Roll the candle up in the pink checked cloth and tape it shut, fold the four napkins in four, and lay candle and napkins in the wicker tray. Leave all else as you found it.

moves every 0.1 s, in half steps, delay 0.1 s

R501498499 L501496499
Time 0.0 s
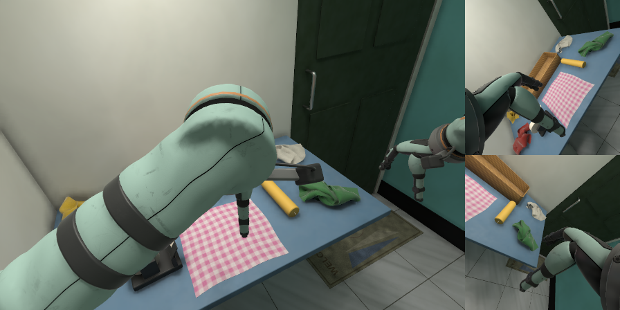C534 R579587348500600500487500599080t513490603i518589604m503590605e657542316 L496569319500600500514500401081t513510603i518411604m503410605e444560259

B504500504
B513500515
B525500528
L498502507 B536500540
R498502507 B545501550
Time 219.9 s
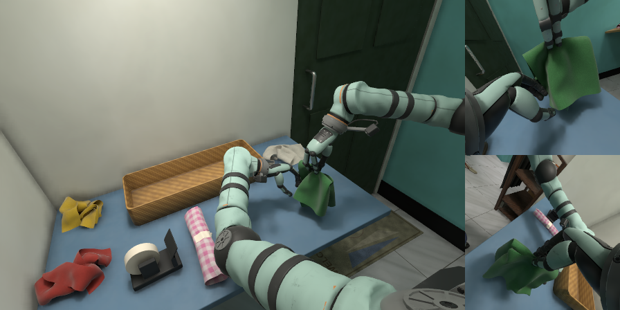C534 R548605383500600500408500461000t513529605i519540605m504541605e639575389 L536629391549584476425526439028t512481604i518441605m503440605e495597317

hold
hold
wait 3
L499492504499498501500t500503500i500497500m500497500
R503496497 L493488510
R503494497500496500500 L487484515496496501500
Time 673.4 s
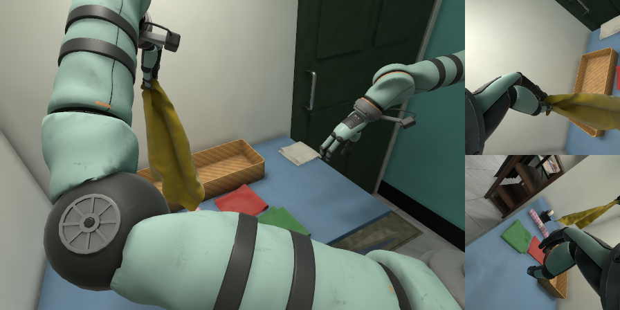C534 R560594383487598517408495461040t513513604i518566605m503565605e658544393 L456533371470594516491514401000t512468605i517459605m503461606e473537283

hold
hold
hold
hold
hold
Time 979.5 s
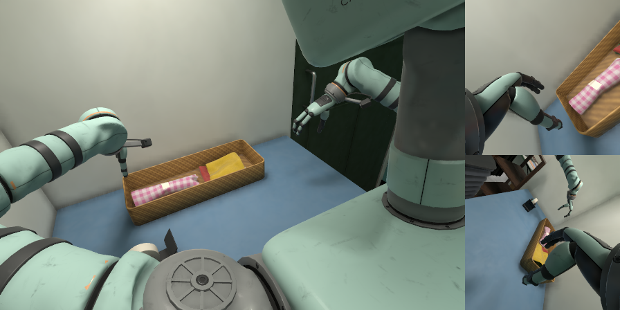C534 R551594418478597510408483464070t513498605i518581605m503581605e634584384 L416591386485598512542517411068t513501605i518420605m503420605e414545287

hold
hold
hold
hold
hold
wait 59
done
